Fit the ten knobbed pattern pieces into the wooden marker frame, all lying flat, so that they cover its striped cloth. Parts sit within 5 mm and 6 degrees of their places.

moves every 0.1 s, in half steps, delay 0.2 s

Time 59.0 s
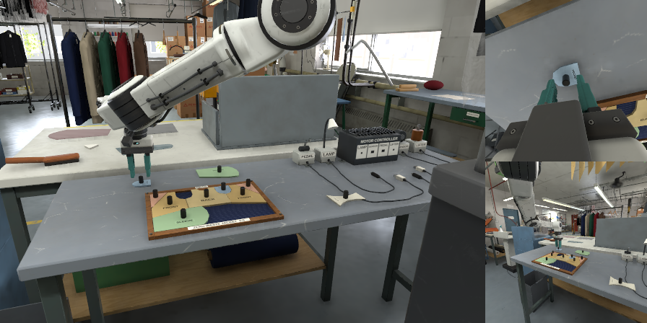C519 R414601497500600500598500521038e445528422

R500512500
R500506500
hold
hold
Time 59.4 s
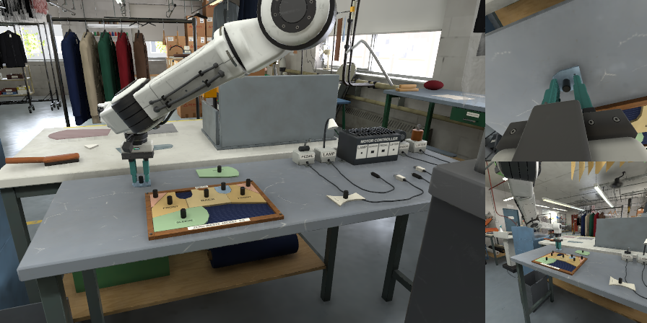C519 R414605497500600500598500521019e446529423

hold
hold
R501484497e492490490
R505466496501496502500
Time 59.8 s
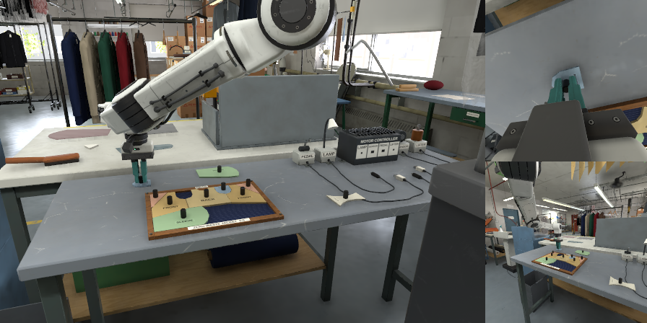C519 R414605497500600500598500521013e446529423

R519448488500478500500
R539442478500458500500
R559450464500434500500
R575468455499416498500e504534434
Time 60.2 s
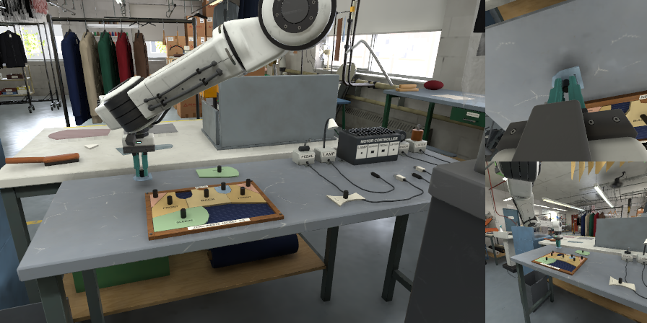C519 R418596495499600500593501536013e443528416

R583486449501406497500e513546436
R585498449499404498500
R587510448499404498500
R585520449499404498500
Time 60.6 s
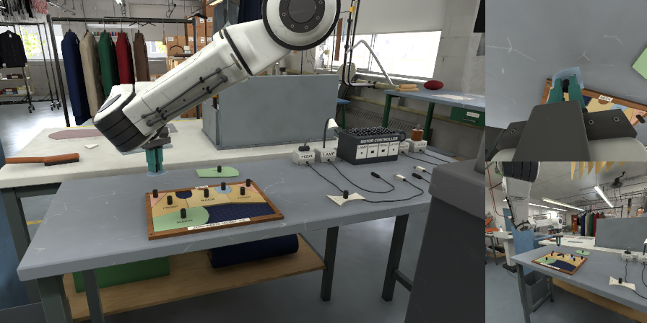C519 R432591486499600501560500580013e444534406

R580532453499410498500e558572457
R570538459499422498500e561564463
R549536472500446500500
R526526485500470500500
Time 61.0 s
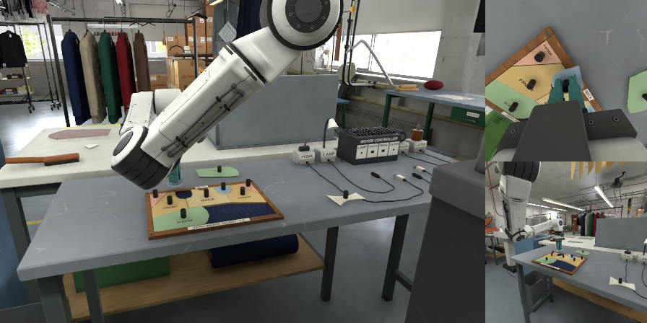C519 R451597475500600500492500600013e457552393

R510514494499488498500
hold
R500500500500500500500
hold
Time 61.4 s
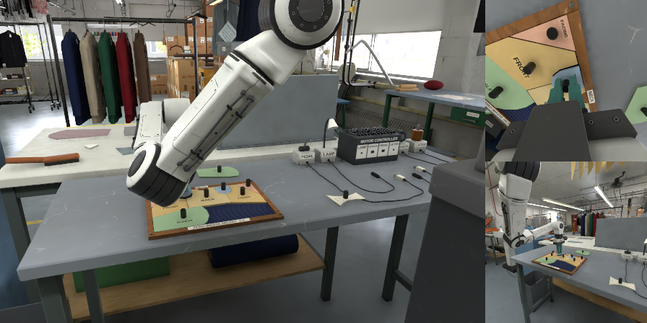C519 R454601473500600500478500598013e462556391

hold
R500502500
R501506502
R503508501
R502510499
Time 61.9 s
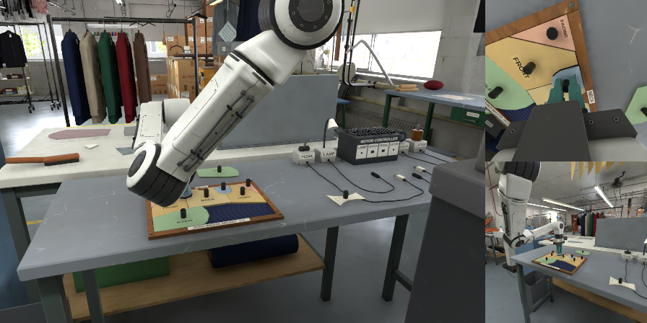C519 R454602473500600500478500598013e462557391

R499510498
R500508500
hold
R500500500
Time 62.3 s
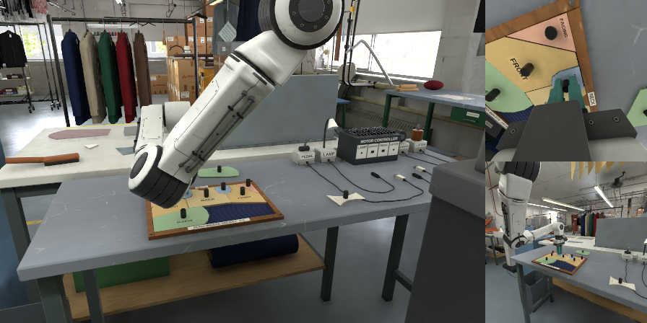C519 R454604473500600500478500598013e463557391

hold
hold
R500500500500500500514
hold
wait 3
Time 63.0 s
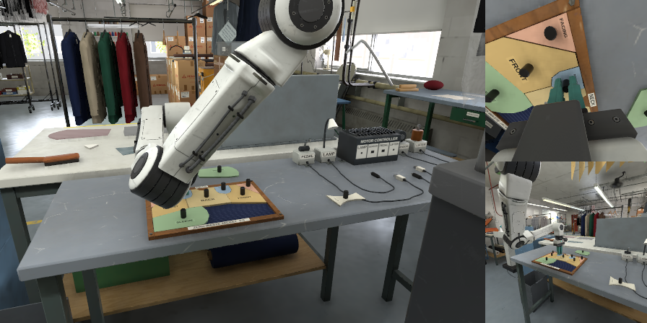C519 R455604473500600500478500598019e463557391

hold
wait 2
R500488500500500500511
R500476500
R500464500e473478502
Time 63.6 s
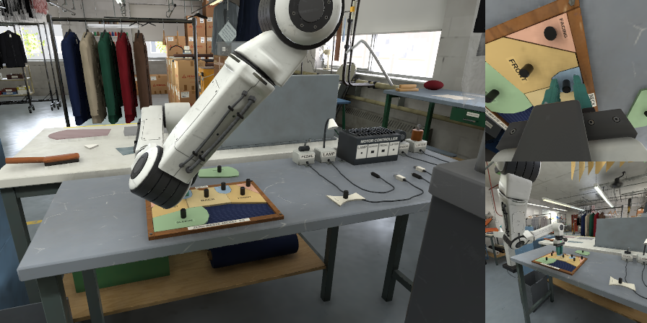C519 R455604473500600500478500598027e463557391

R502458506e459464506
R510466524e455456522
R521478548e467462548
R534490575e485476575
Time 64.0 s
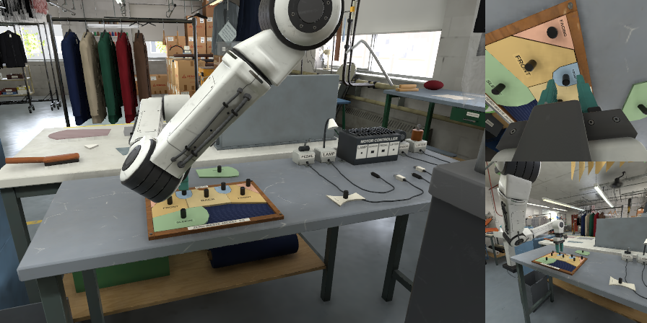C519 R455597474500600500478500598038e458553392

R542496593e499484595
R548500604500500500500e508484607
R547500606e515480608
R548502608e522476608
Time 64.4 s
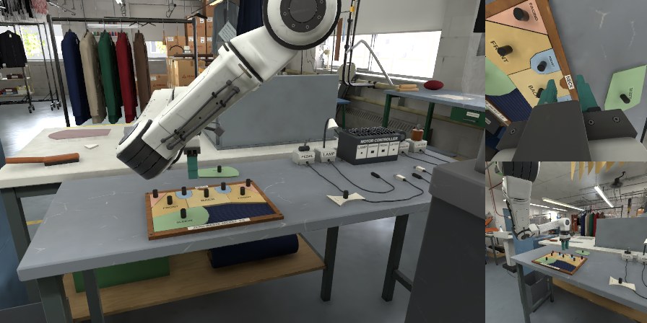C519 R462595491500600500478500598038e454546412

R547508606
R542512600
R537514587
R526512559
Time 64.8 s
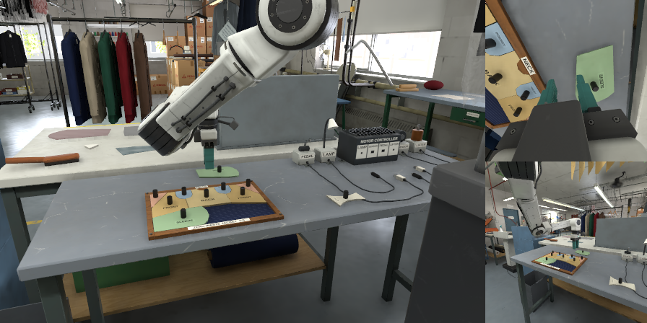C519 R472596513500600499478501598038e460541434

R514510531
R503506512
R500502504
hold
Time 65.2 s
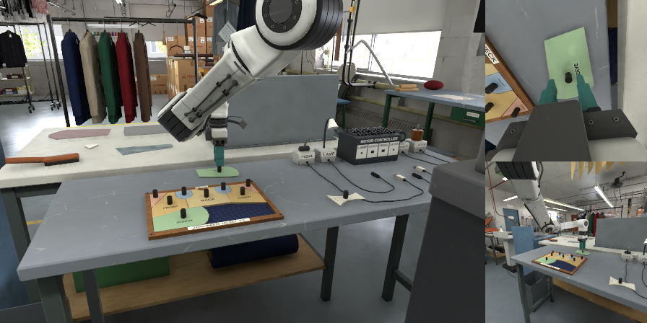C519 R477598524500600500478500598038e464539442

hold
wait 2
R500510500
R500520500
R500526500
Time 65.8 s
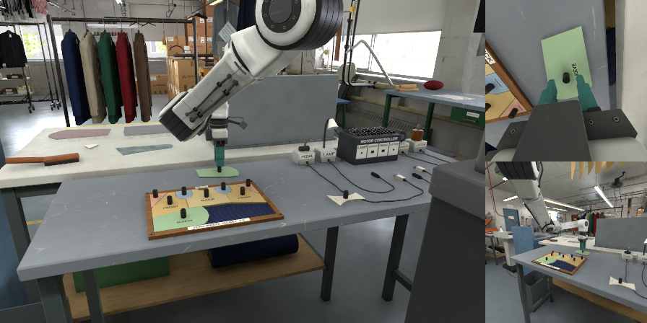C519 R477598524500600500478500598038e464539442

R499526498500500500462
R499522498
R502512499
R503504501
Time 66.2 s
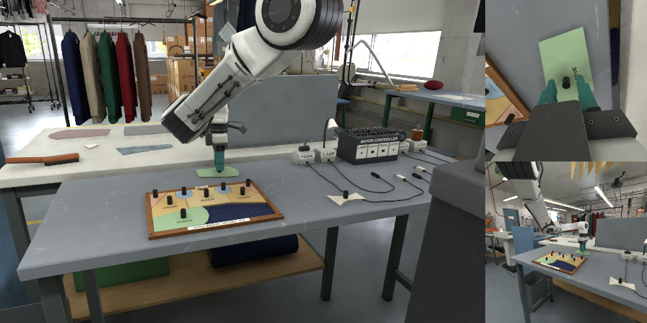C519 R476604524500600500478500598038e466541442

hold
hold
hold
hold
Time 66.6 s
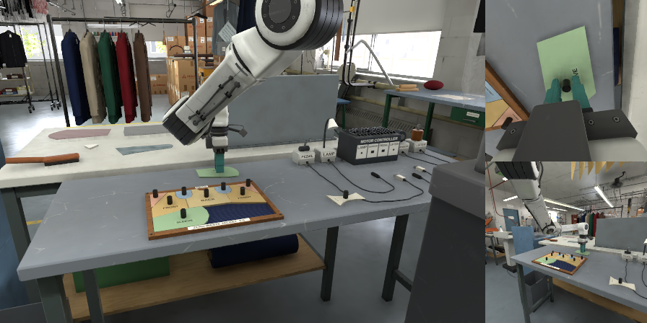C519 R476605524500600500478500598019e466541442

hold
hold
R499482498e491490499
R501466493500506500500e484486498
R506448478500526500500
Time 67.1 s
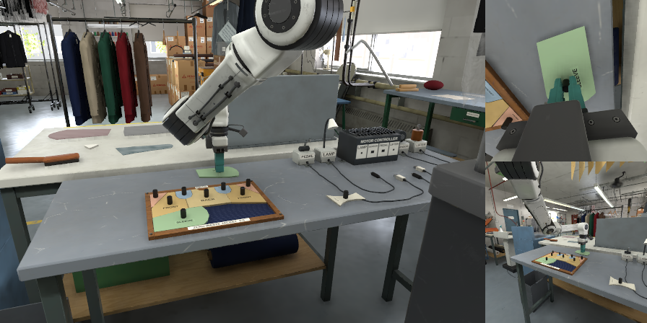C519 R476605524500600500478500598013e466541442

R513442458500550500500
R520450436500578500500
R524468419498602501500e457496442
R528486409498612501500e458494437
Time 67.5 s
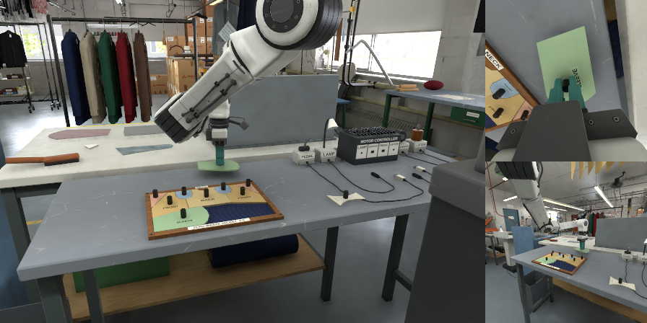C519 R478594518500600501504499600013e460539436

R529494406498616501500e459492435
R531500406497616499500e462490438
R530500408497616499500e463482439
R530500408497616499500e462474442
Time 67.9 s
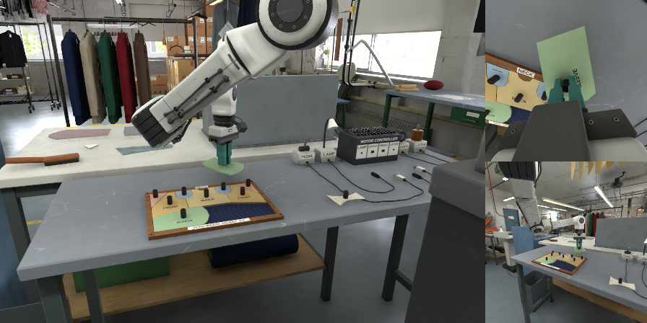C519 R484592500499600501575500566013e451538422

R529498406500616500500e463468446
R529500406500616500500e463462450
R529500406498616501500e465456456
R529510406498616501500e470454462
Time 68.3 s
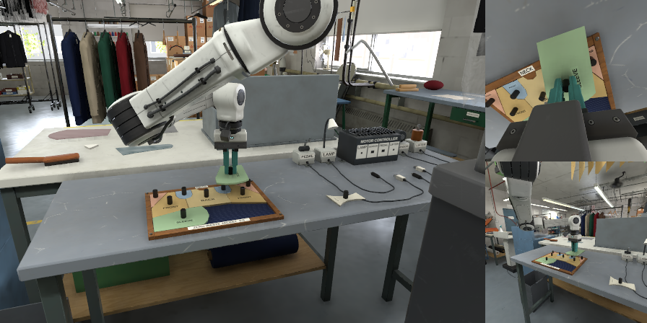C519 R490591481499600501599501489013e443532410

R530520408497614499500
R528530413497606499500
R524536426499594498500
R516532448500564500500
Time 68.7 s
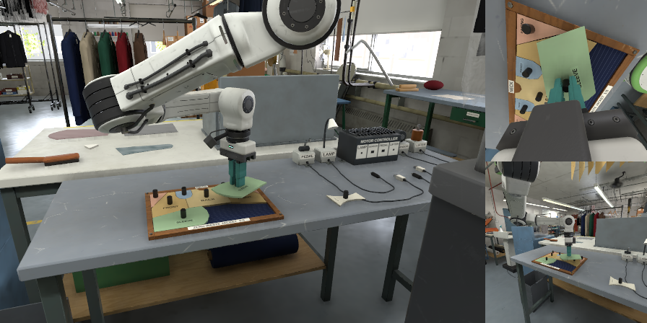C519 R497594461500600500559500419013e438523404

R509524473500534500500
R504514490500514500500
hold
hold
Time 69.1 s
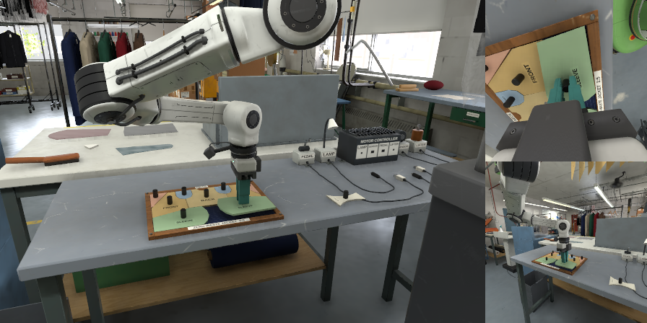C519 R500601452500600500522500402013e437520402

hold
R500502500
R501504502498500501500
R501508502
R500510500
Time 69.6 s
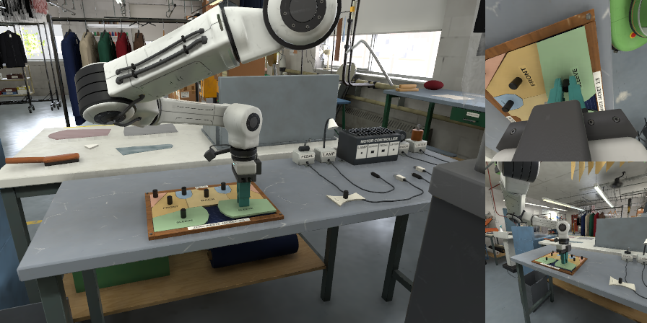C519 R500602452500600500521500402013e437521403

R499510498
R500506500
R500504500
hold
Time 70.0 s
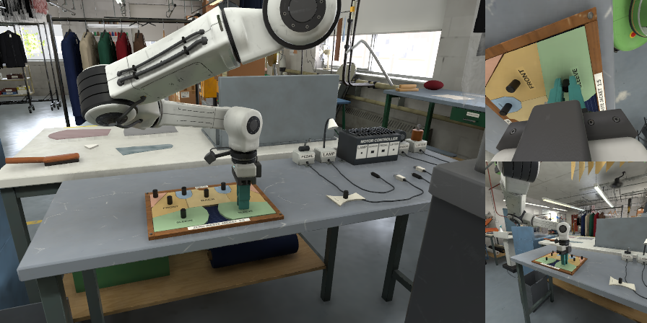C519 R500604452500600500521500402013e437522403

hold
R500500500500500500513
hold
hold
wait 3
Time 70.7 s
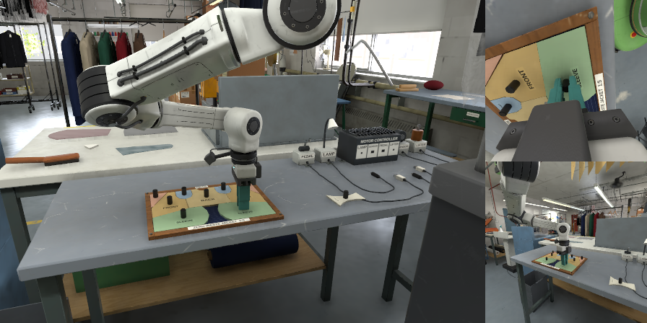C519 R500604452500600500521500402015e437522403

hold
hold
R502488499500500500511
R507476501
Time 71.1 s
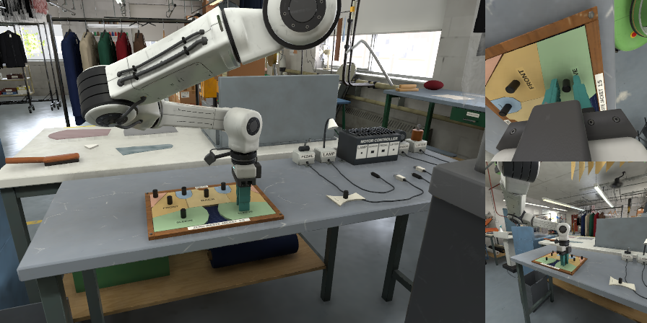C519 R500604452500600500521500402026e437522403

R526464507
R549460515
R578466523
R598478530
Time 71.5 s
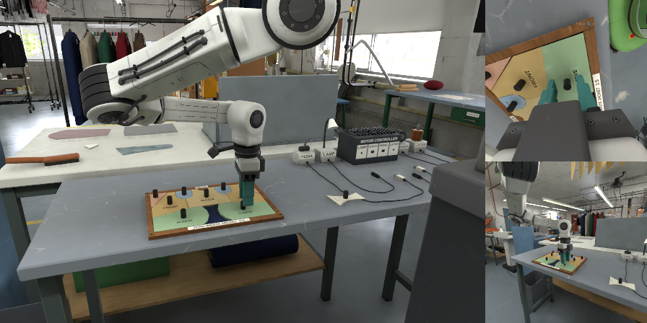C519 R505597454500600500521500402037e438522408

R610488532
R611496531
R611500531
R610500533
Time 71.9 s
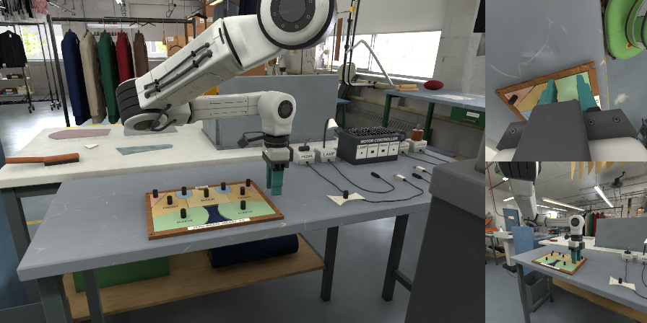C519 R524594459500600500521500402037e446529424

R612500533
R612500533
R611504531
R610508532e599516564
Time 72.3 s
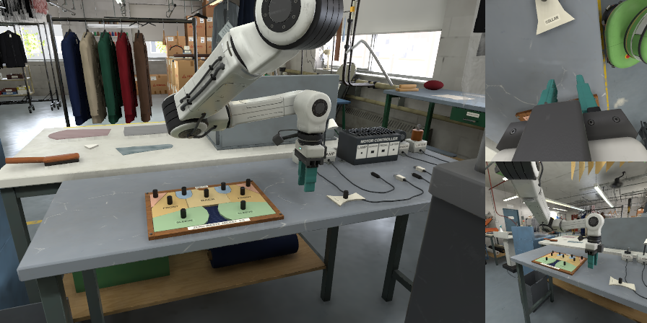C519 R550594467499600500521500402037e470540448

R603512530e592510553
R588514527e583508540
R561512519e555506523
R532510511e528502510
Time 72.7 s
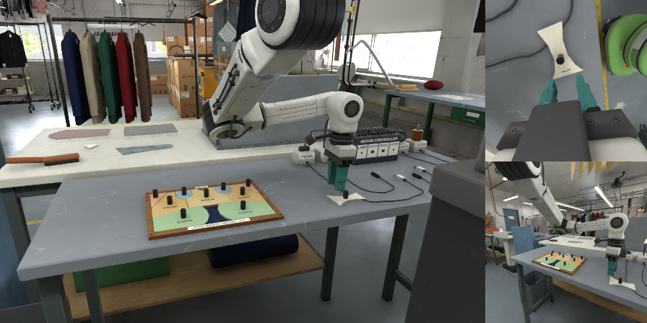C519 R572597473499600499521500402037e491543459

R513504506
hold
R500500500
hold
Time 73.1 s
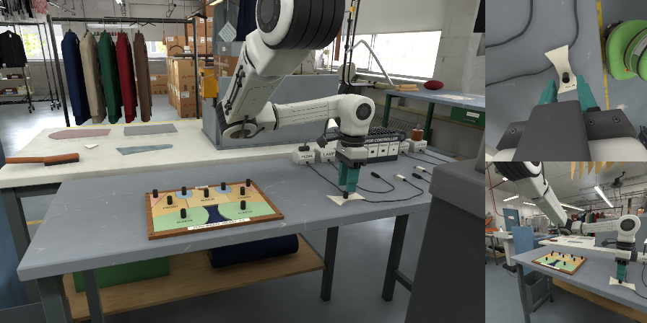C519 R576598475499600500521500402037e495543461

hold
hold
R500510500
R500520500
R500526500
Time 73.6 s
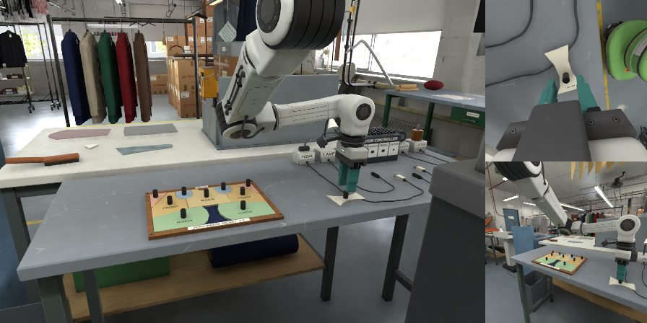C519 R576598475500600500521500402037e495543460

R500528500502500499462
R500522500
R500512500
R500504500
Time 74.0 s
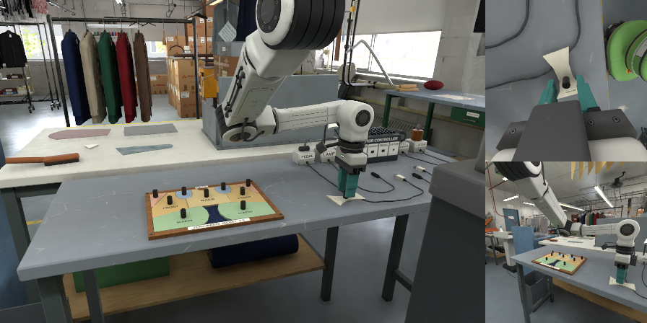C519 R576604475500600500521500402037e495545459

hold
hold
hold
hold
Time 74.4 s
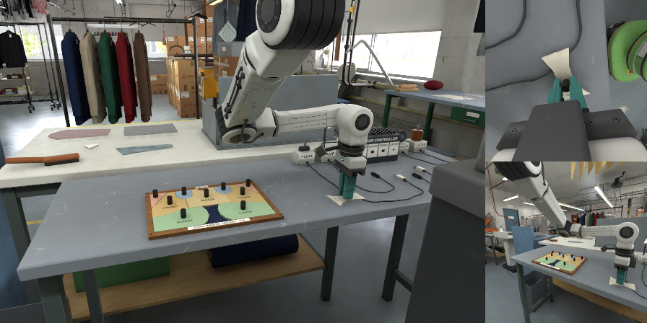C519 R576605475500600501521501402014e495545458

R497484499
R493466499500496500500
R473448491500486500500
R446442483498476501500
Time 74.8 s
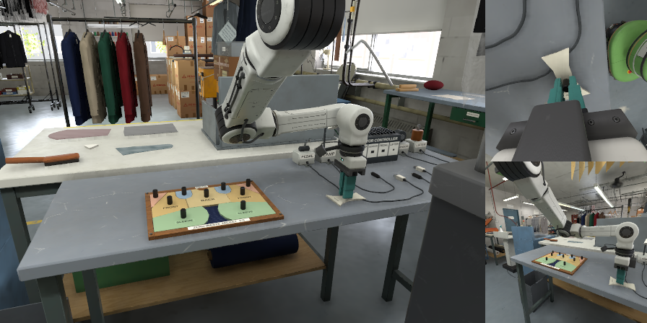C519 R576604475500600501521501402013e494545459

R416452473498462501500e420488467
R394468467500450500500e398478455
R381484461500446500500e390486430
R379494460498444501500e396498406
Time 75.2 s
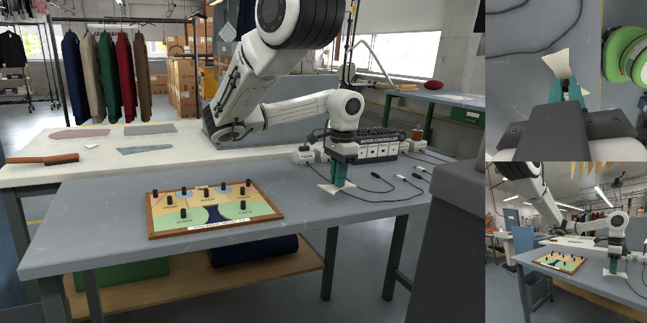C519 R563593471500600501542501409013e479542452

R379500460498442501500e403502388
R379502460498442501500e411496379
R379502460498444501500
R379500460498444501500
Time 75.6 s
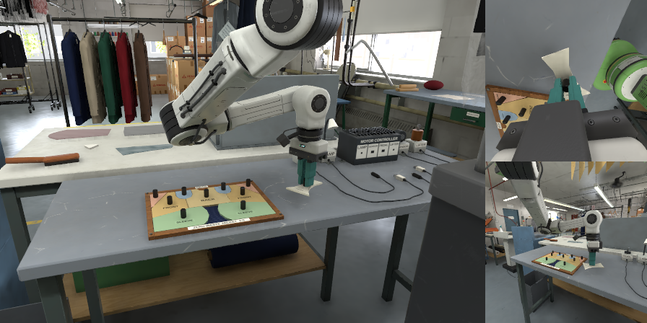C519 R537591462500600501575500434013e458541430

R379500460499444503500
R379502460501444502500
R379508462500444500500
R381518461500444500500
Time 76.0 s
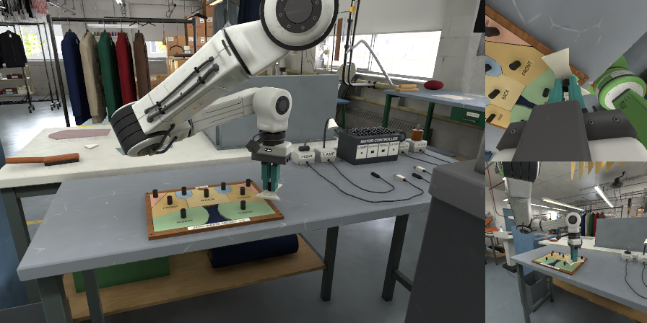C519 R512592454500600501595501469013e445537400

R389530465500448500500
R404538470500456500500
R434534479500470500500e520506432
R465526488501484502500e519514462
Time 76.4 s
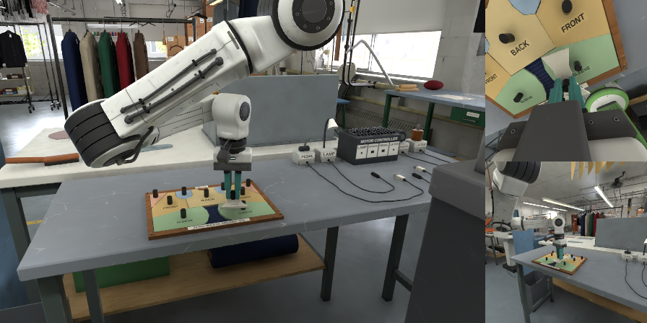C519 R488596446500600501600500507013e444533373

R487514494501494502500
hold
hold
hold
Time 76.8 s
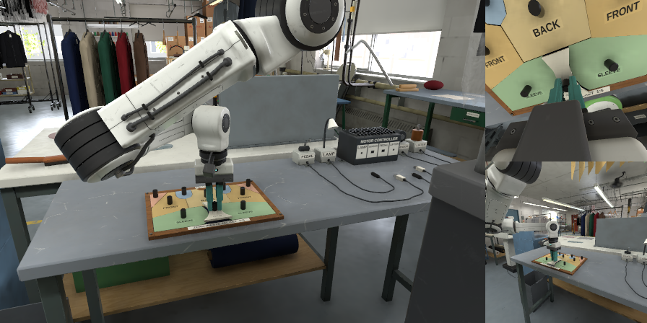C519 R481601444499600501598500518013e447535368

R501502502498498501500
R501504502
R500508500
R500510500
R502510499
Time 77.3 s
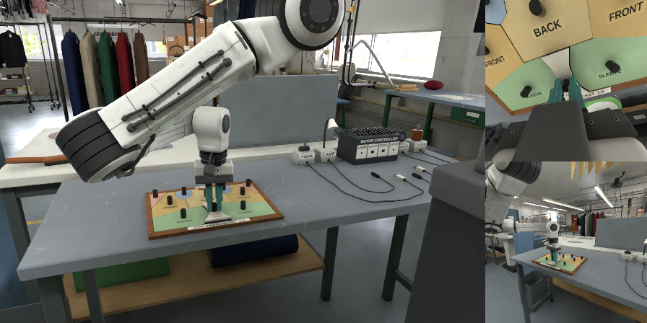C519 R481602444499600500598501519013e447535369

R502508499
hold
hold
R500500500500500500514
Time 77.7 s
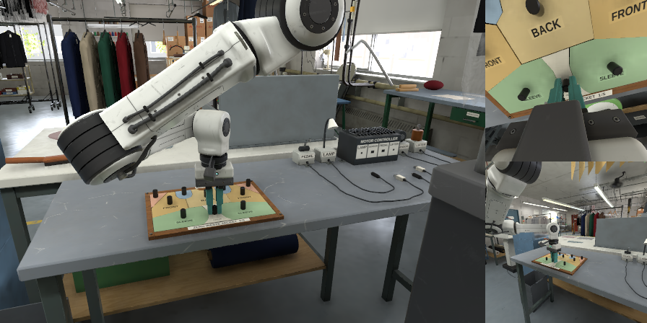C519 R481604444499600500598501519013e447536369

hold
hold
hold
hold
hold
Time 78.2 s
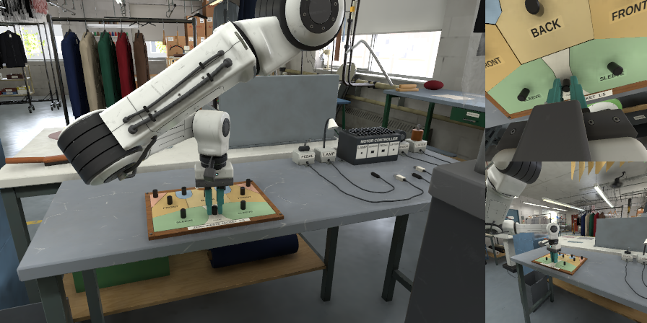C519 R481604444499600500598501519026e447536369

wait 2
R500490500500500500511
R500478500
R500454500
R501434497500500500540
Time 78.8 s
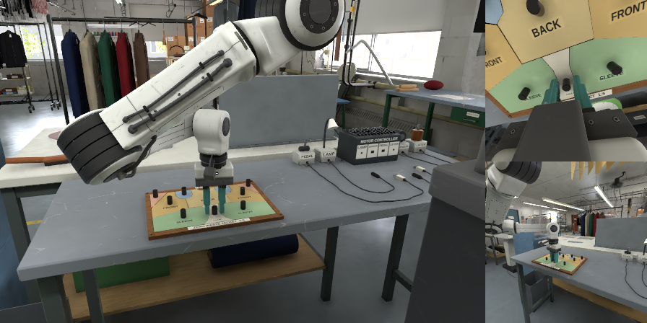C519 R481602444499600500598501519027e447535369

R507420491500500500540
R516416481500500500540
R526416468500500500540e485468495
R531424460500500500538e475446497
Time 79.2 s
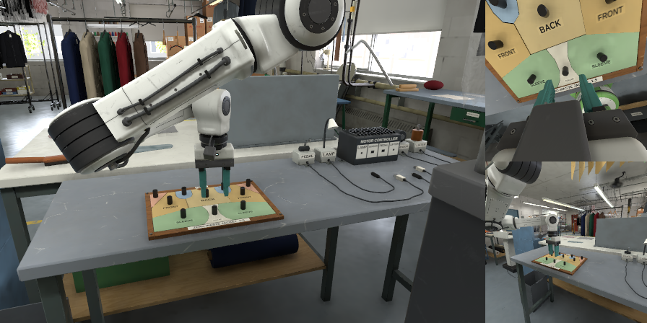C519 R482586442499600500598501519056e444530369

R528446463e478450500
R521470472
R514488486
hold
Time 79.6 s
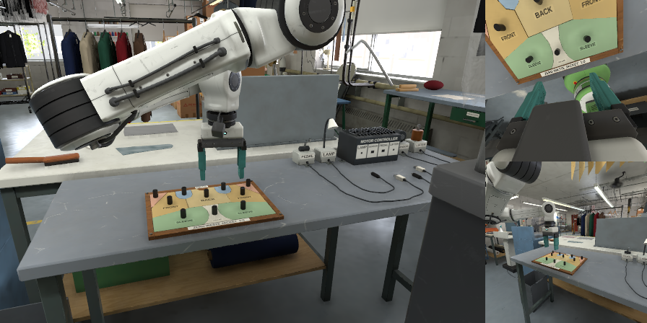C519 R488574435499600501598501519092e440522368

hold
R500500500
hold
hold
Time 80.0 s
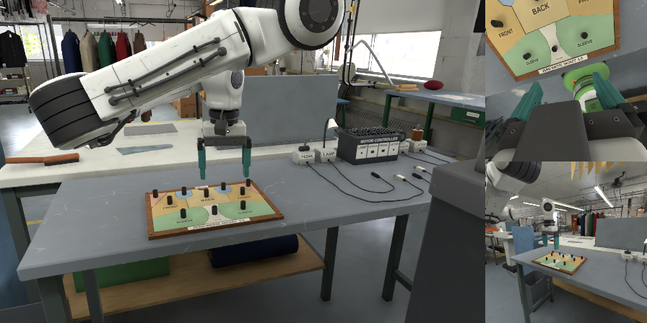C519 R489574434499600501598501519094e440522367

hold
hold
hold
hold
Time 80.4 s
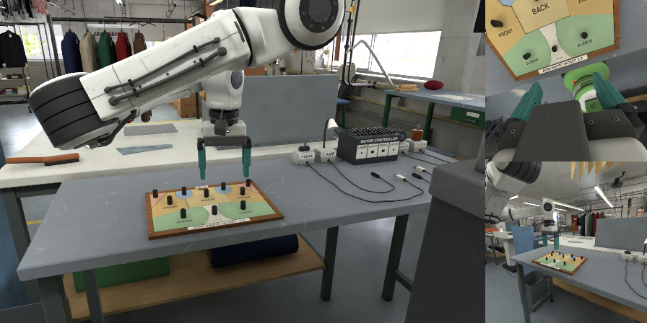C519 R489574434499600500598501519094e440522367

hold
hold
hold
hold
